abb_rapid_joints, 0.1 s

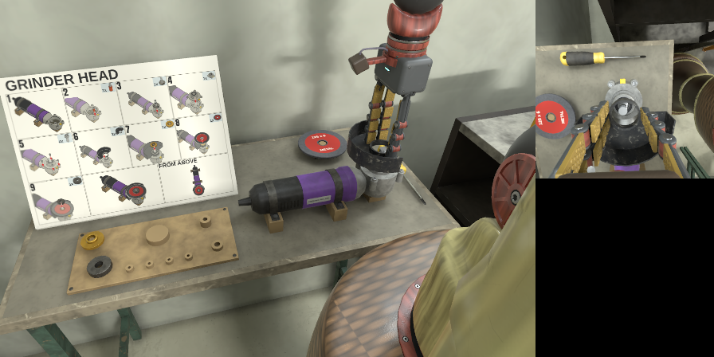R joints 24 1 39 109 1 30 74, 423 -176 947, 1 0 -100, -99 16 -1, 48. Torso joints 262. Camera -31 256 1345, 71 -29 -64, -39 -92 -2
MoveAbsJ [24.4,1.0,39.3,109.2,0.6,30.1,74.5], vmax, fine, tool0;
g_MoveTo 48.5;
Set_torso [262.2];

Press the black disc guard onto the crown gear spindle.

MoveAbsJ [25.0,2.4,40.3,108.6,0.6,28.3,74.0], vmax, fine, tool0;
g_MoveTo 39.3;
